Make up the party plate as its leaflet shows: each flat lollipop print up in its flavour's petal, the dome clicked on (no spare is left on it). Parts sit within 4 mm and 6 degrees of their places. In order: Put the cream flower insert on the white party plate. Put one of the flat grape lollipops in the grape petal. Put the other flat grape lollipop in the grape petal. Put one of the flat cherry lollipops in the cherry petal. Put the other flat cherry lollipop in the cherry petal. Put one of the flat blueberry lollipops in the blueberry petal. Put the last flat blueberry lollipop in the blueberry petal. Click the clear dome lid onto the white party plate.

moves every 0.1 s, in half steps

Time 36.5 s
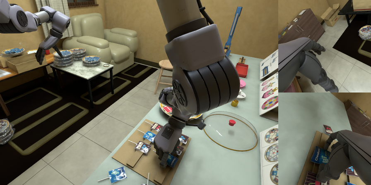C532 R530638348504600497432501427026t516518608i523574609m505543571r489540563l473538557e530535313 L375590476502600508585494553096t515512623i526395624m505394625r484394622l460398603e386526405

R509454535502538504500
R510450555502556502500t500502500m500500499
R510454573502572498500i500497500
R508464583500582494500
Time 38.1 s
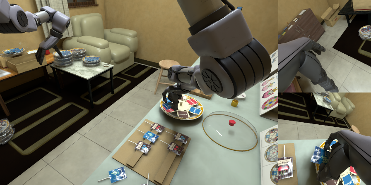C532 R539620409496600493471505596025t515519609i523573610m505543572r489540564l473538558e541531320 L375590476502600508585494553096t515512623i526395624m505394625r484394622l460398603e386526405

R511502567504564502500
R511504563502562502500
R509506565502566500500
R509508565502566498500
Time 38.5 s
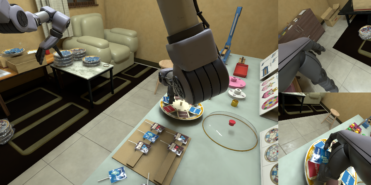C532 R542621425491600499524504597025t515519609i523573609m505543573r489540565l473538558e530541327 L375590476502600508585494553096t515512623i526395624m505394625r484394622l460398603e386526405

R507512563502564496500m500500501
R506514557502558494500
R501514542500546494500r500500501
R498510528498530494500
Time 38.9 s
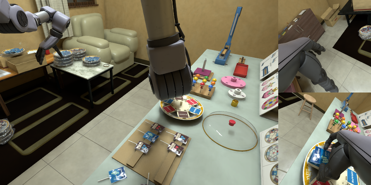C532 R543623437493600503562502579025t515519609i523573609m505543573r489540565l473538558e518547340 L375590476502600508585494553096t515512623i526395624m505394625r484394622l460398603e386526405

R499506514498514496500
hold
R500500500500502498500
hold
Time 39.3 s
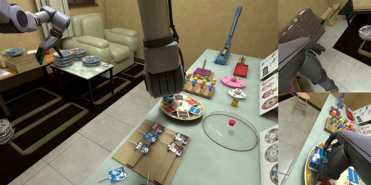C532 R543624438495600503567501574025t515519609i523573609m505543573r489540565l473538558e515548343 L375590476502600508585494553096t515512623i526395624m505394625r484394622l460398603e386526405

hold
R500508498
R500516496502504500500
R500524496502506500500
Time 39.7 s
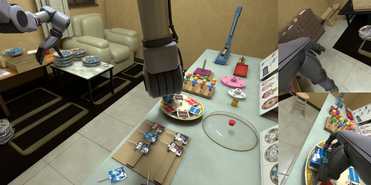C532 R543626438496600503568500573025t515519609i523573609m505543573r489540565l473538558e515548343 L375590476502600508585494553096t515512623i526395624m505394625r484394622l460398603e386526405

R500528496502504500500
R502526496
R502522498
R502516498
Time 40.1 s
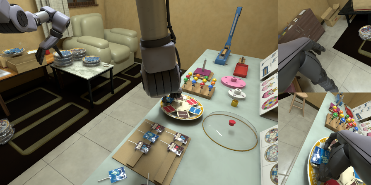C532 R543631437496600504569500572025t515519609i523573609m505543573r489540565l473538558e513549345 L375590476502600508585494553096t515512623i526395624m505394625r484394622l460398603e386526405

R500510500
R500504500500502500500
hold
hold
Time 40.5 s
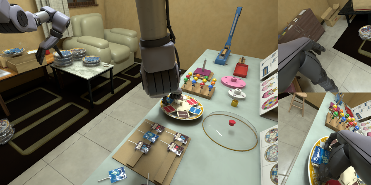C532 R543632437496600504570500571025t515519608i523573609m505543573r489540565l473538558e513549346 L375590476502600508585494553096t515512623i526395624m505394625r484394622l460398603e386526405

Rm500500499r500500499
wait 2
Rt501500500i500501500
Rt500498500i500502500m500500501r500500501l500500501
Rt500496500i500504500m500500502
hold
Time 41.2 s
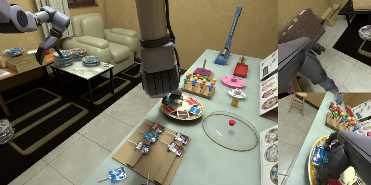C532 R543633437496600504570500571027t515517608i524575609m505543574r489540565l473538559e513549346 L375590476502600508585494553096t515512623i526395624m505394625r484394622l460398603e386526405

Rr500500501
R500498500
R500494498
R500486496
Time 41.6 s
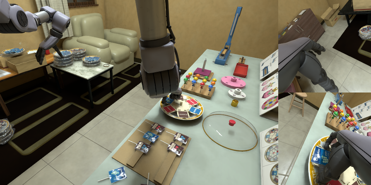C532 R543632437496600504570500571030t515515608i524577609m505543574r489540566l473538559e513549345 L375590476502600508585494553096t515512623i526395624m505394625r484394622l460398603e386526405

R493470481
R483458463500498500500
R471458436
R461462413500498500500
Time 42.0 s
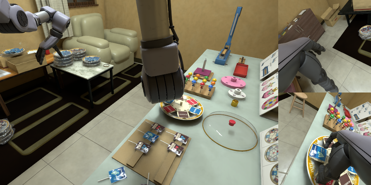C532 R541625432496600505569500572030t515515608i524577609m505543575r489540566l473538559e513547333 L375590476502600508585494553096t515512623i526395624m505394625r484394622l460398603e386526405

R456476400
R454486394498498500500
R454496392
R452504392500498500500
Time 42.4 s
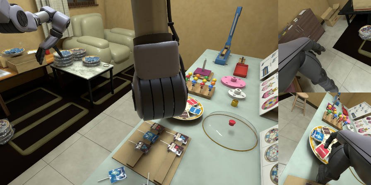C532 R531620410497600504569500573030t515515608i524577609m505543575r489540566l473538559e508541312 L375590476502600508585494553096t515512623i526395624m505394625r484394622l460398603e386526405

R452512392
R456518396
R459528407500498502500
R464538419
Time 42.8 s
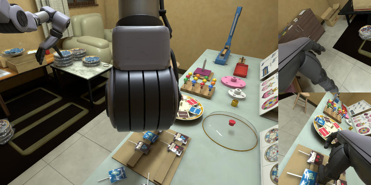C532 R522623387497600504568499573030t515515608i524577609m505543575r489540566l473538559e500532296 L375590476502600508585494553096t515512623i526395624m505394625r484394622l460398603e386526405

R472536442498498502500
R485528467
R493516485500498502500
hold
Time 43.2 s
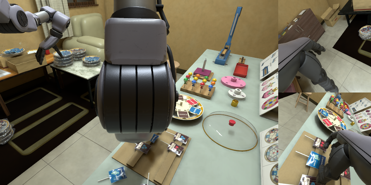C532 R516630376496600503567500574030t515515608i524577609m505543575r489540566l473538559e498530294 L375590476502600508585494553096t515512623i526395624m505394625r484394622l460398603e386526405

hold
hold
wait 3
R502500500
hold
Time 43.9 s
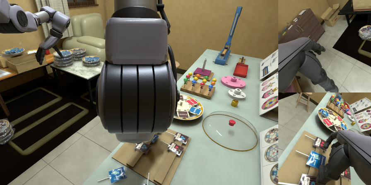C532 R516630376496600503567501575030t515515608i524577609m505543575r489540566l473538559e499530294 L375590476502600508585494553096t515512623i526395624m505394625r484394622l460398603e386526405

hold
hold
R500506500500502500500t500498503i500502503
R498514502
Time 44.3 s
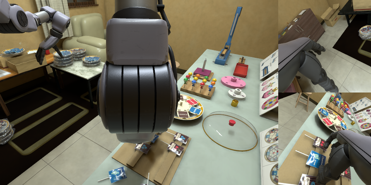C532 R517630375496600503567501574031t515515609i524578610m505543575r489540566l473538559e499530294 L375590476502600508585494553096t515512623i526395624m505394625r484394622l460398603e386526405

R498526502500502500500
R498534502500504500500
R498532500
R498526500
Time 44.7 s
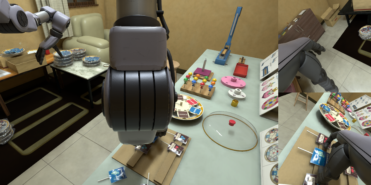C532 R516637376496600503569501573033t515513611i524579612m505543575r489540566l473538559e499533298 L375590476502600508585494553096t515512623i526395624m505394625r484394622l460398603e386526405

R498518500
R500510500
R500506498
R500506498498502500500
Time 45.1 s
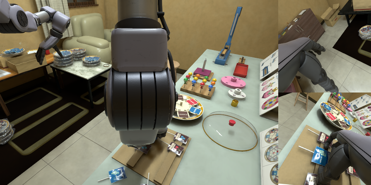C532 R516639376496600503569501573034t515513611i524579612m505543575r489540566l473538559e500534299 L375590476502600508585494553096t515512623i526395624m505394625r484394622l460398603e386526405

hold
Ri500500501
Rt501503498i500498499
R500506498500500500500t501506498i500495498
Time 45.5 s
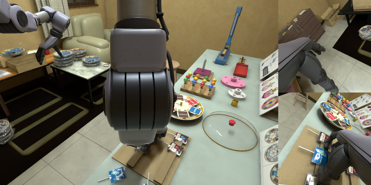C532 R516639376496600503569501572032t515515610i524579611m505543575r489540566l473538559e499534299 L375590476502600508585494553096t515512623i526395624m505394625r484394622l460398603e386526405

hold
Rt500499500i500499500
Rt500503499i500497499m500500498r500500498l500500499
Rm500500497r500500497l500500498
Rm500500497r500500497l500500497
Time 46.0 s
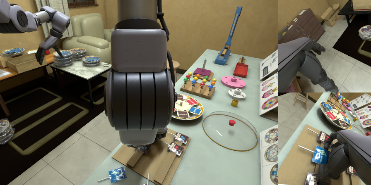C532 R516639376496600503569501572027t516518608i523575609m505543573r489540564l473538558e499534299 L375590476502600508585494553096t515512623i526395624m505394625r484394622l460398603e386526405

R500498500i500497500m500500497r500500497
R500492500m500500497r500501498
R506476504
R515460509t500502500i500498500l500501499
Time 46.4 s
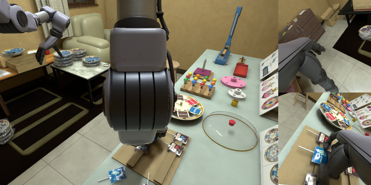C532 R516637376496600503569501572025t516519608i523574609m505544569r489541561l473538556e499533298 L375590476502600508585494553096t515512623i526395624m505394625r484394622l460398603e386526405

R534448521502500498500
R553442534
R571450546
R582462555
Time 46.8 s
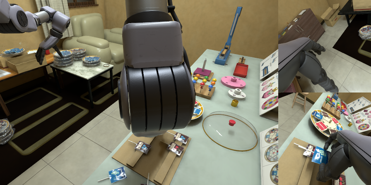C532 R527626383496600504569500572024t515519608i523573610m505543569r489541561l473539555e507531297 L375590476502600508585494553096t515512623i526395624m505394625r484394622l460398603e386526405

R591470563500498500500m500500501l500499501
R593478564498498500500r500500501
R593486564t500501500m500500502
R595492564498498500500i500499500r500499502l500500501
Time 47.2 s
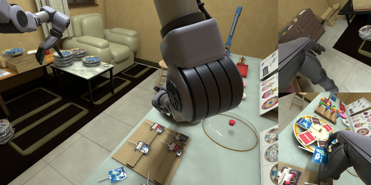C532 R547621396495600503568501573024t515519608i523573610m505543570r489541562l473538556e526532306 L375590476502600508585494553096t515512623i526395624m505394625r484394622l460398603e386526405

R593496564m500500502
R593500562498500498500l500500502
R586508557r500500501
R578514550500500498500m500500501
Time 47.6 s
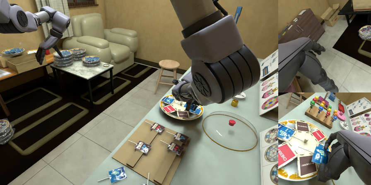C532 R567621410495600502567502574024t515519609i523573610m505543572r489540564l473538558e540533321 L375590476502600508585494553096t515512623i526395624m505394625r484394622l460398603e386526405

R557516537r500500501
R536512523502500498500
R515508509
hold
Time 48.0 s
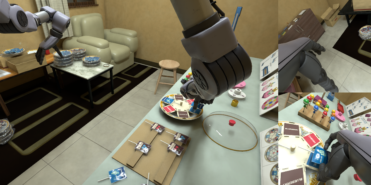C532 R576624415495600503567501574024t515519609i523573610m505543573r489540565l473538558e542534328 L375590476502600508585494553096t515512623i526395624m505394625r484394622l460398603e386526405

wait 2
Rm500500501
R500502500
R500506500500502498500
R498514502
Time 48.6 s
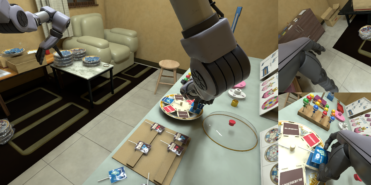C532 R576625415496600503568500573024t515519609i523573610m505543573r489540565l473538558e541535329 L375590476502600508585494553096t515512623i526395624m505394625r484394622l460398603e386526405

R496524502500502498500
R494528504500502498500
R496528502500502498500
R498524502
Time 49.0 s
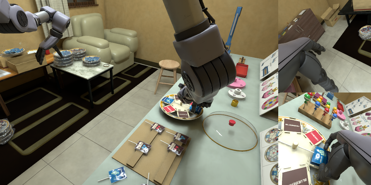C532 R576630416498600503569500572024t515519609i523573610m505543573r489540565l473538558e537538332 L375590476502600508585494553096t515512623i526395624m505394625r484394622l460398603e386526405

R500514502
R498508500
hold
hold
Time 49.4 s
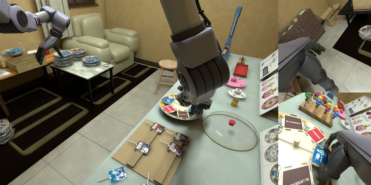C532 R575632416498600503569499572024t515519609i523573610m505543573r489540565l473538558e535539334 L375590476502600508585494553096t515512623i526395624m505394625r484394622l460398603e386526405

hold
Rt500501500r500500501
Rt500499500i500501500l500500501
Rt500497500i500502500
Rt500496500i500504500m500500501r500500501
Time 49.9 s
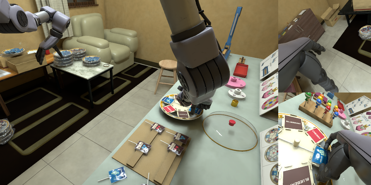C532 R575632416498600503569499572026t515518609i523574610m505543573r489540565l473538559e535539334 L375590476502600508585494553096t515512623i526395624m505394625r484394622l460398603e386526405

hold
hold
hold
R500494500
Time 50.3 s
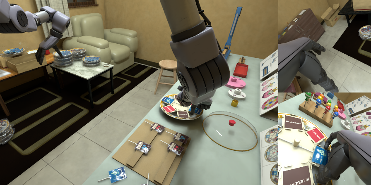C532 R575632416498600503569499572030t515515609i524577610m505543574r489540566l473538559e535539334 L375590476502600508585494553096t515512623i526395624m505394625r484394622l460398603e386526405

R496484500
R483468491
R462456479
R435456465502500500500
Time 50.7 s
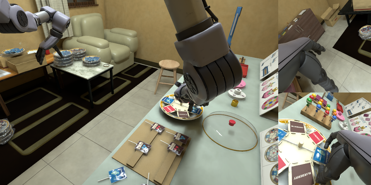C532 R571626414498600503569499572030t515515609i524577610m505543574r489540566l473538559e537537327 L375590476502600508585494553096t515512623i526395624m505394625r484394622l460398603e386526405

R411462455504500498500
R396478448504500498500
R394492446504500500500
R394504444504502500500
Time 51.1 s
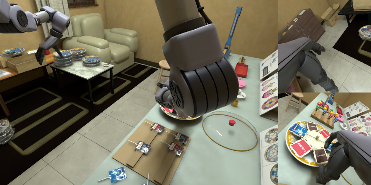C532 R548620402500600506569496572030t515515609i524577610m505543574r489540566l473538559e526535311 L375590476502600508585494553096t515512623i526395624m505394625r484394622l460398603e386526405

R396514444504502498500
R402528448504500498500
R413538457
R440538471
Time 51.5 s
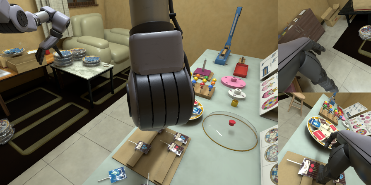C532 R528626391501600508570493571030t515515609i524577610m505543574r489540566l473538559e507536302 L375590476502600508585494553096t515512623i526395624m505394625r484394622l460398603e386526405

R463532483
R487518493
R496506498
hold
R500500500
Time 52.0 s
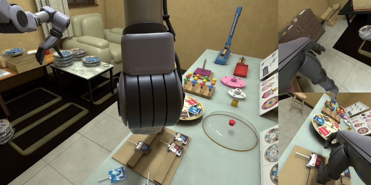C532 R525629390501600508570493572030t515515609i524577610m505543574r489540566l473538559e503536303 L375590476502600508585494553096t515512623i526395624m505394625r484394622l460398603e386526405

R500502500t500498502i500502502
R500508500
R502514500
R502526500502500502500i500500501
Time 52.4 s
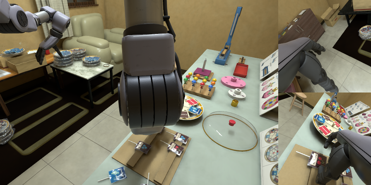C532 R525632390501600509570493572033t515513611i524580612m505543574r489540566l473538559e504537303 L375590476502600508585494553096t515512623i526395624m505394625r484394622l460398603e386526405

R500534500
R500534500
R500528500
R500518498
